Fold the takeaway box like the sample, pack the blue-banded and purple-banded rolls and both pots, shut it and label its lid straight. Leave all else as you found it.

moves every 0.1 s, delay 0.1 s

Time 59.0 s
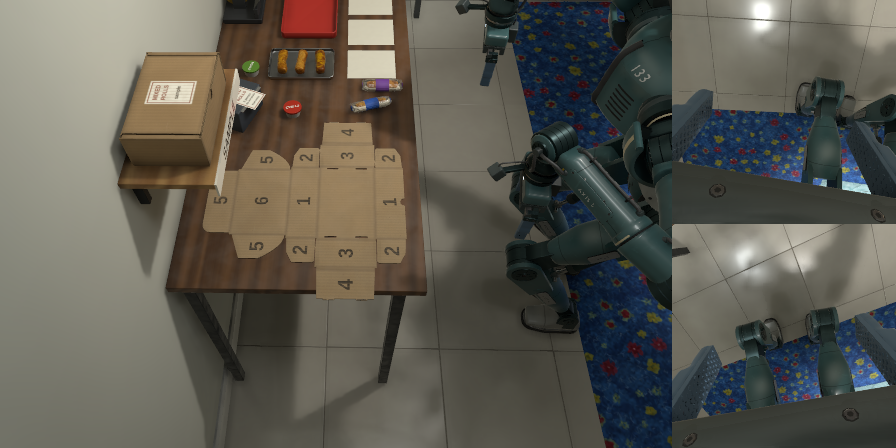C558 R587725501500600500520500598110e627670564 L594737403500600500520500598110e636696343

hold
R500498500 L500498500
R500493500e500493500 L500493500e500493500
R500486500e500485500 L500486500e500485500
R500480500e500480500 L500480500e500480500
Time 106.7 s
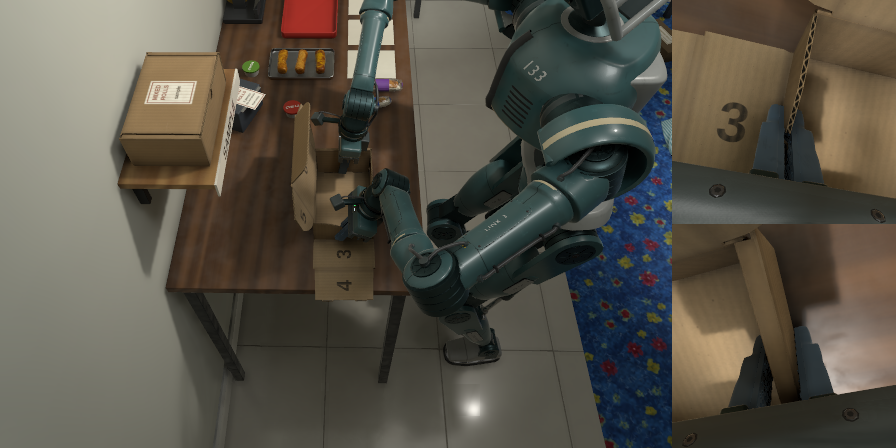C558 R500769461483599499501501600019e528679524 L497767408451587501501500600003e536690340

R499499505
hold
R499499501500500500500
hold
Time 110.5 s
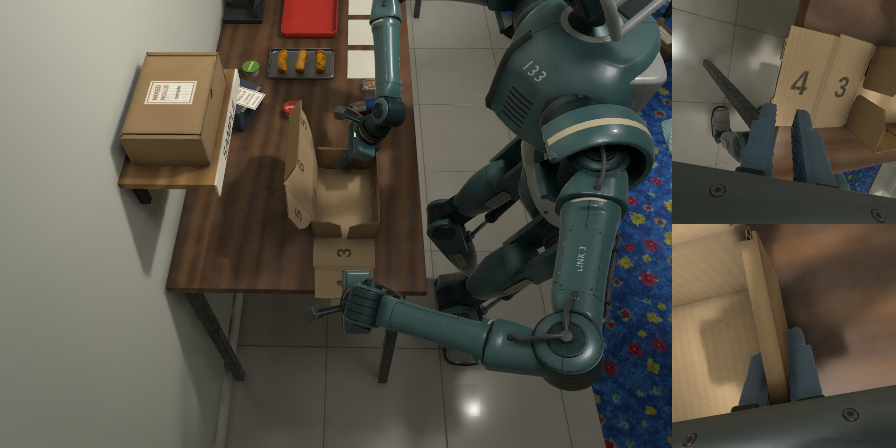C558 R497768462447585501502500600009e529683526 L503749360487587547502453588015e574675307

hold
L500500500500500500497
R499502500
R499506500 L500500500500500500503
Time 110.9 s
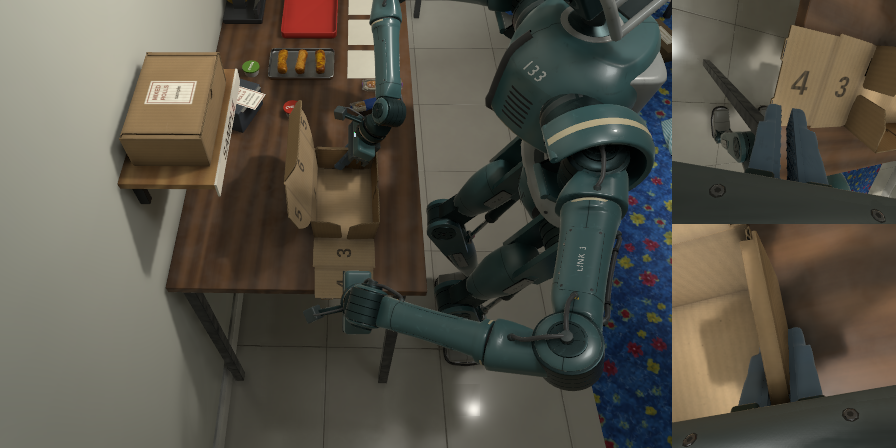C558 R497768462447585501502500600009e529683526 L503749360487587547502453588007e575675307

R499511500
R499516500
R499520500
R500520501
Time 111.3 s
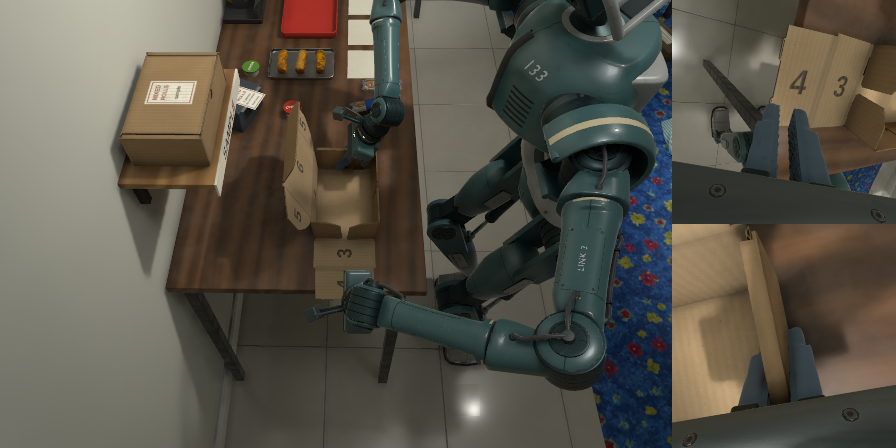C558 R497769462449586501501500600009e529683526 L503749360487587547502453588010e575675307

R500519501
hold
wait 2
R500509501500501505495
R500500501
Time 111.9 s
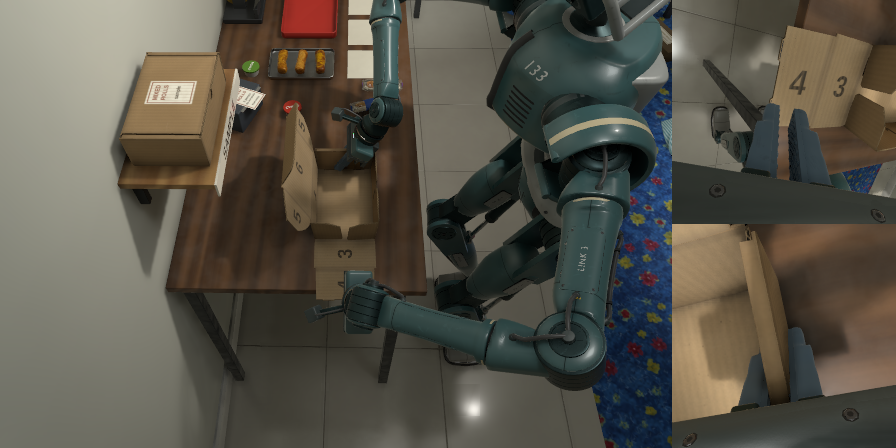C558 R497769462449586501501500600009e529683525 L503749360487587547502453588010e575675307

R500498501
hold
R500500500497500501500 L500500500
R500501501493500501500e505499511
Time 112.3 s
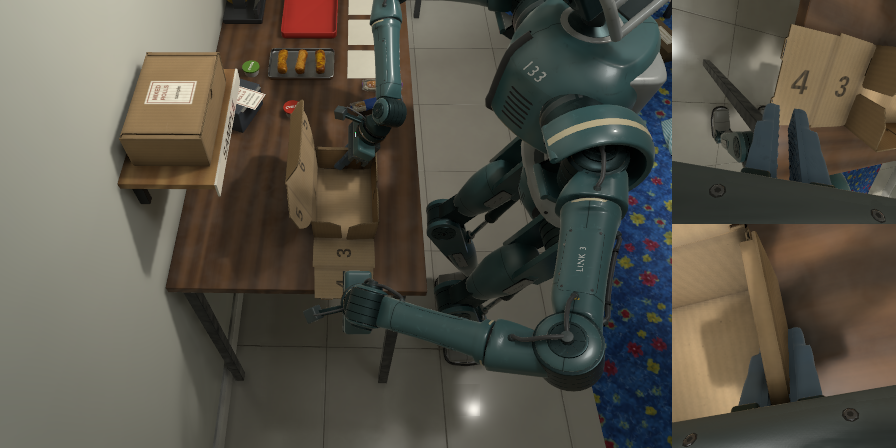C558 R497768462446584501502500600009e529684526 L503749360487587547502453588010e575676307

R500501501490500501500
R500501501489500501500 L500502501
R499501501490500501500 L498510506e491498503
R500501501492499501500 L497519510e487501505
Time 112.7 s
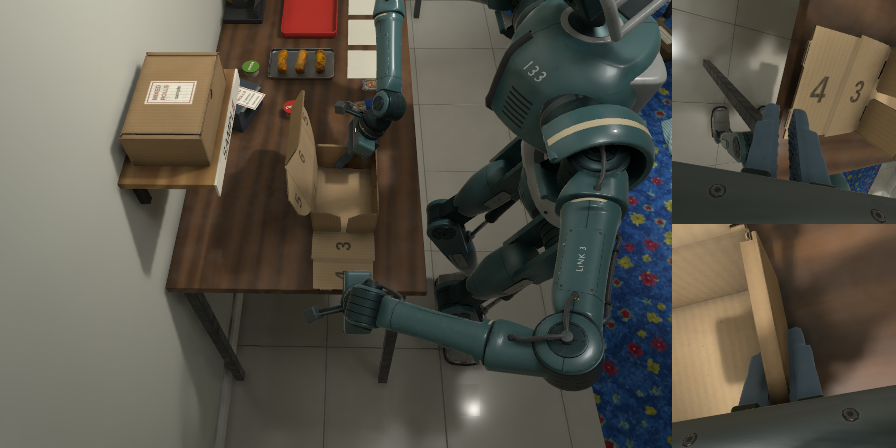C558 R497768462446583490502513599009e533684532 L503749360487587547502453588010e575676307

L496523513e486506506
L497524514
R499501500500500501500 L498517516
L500506516
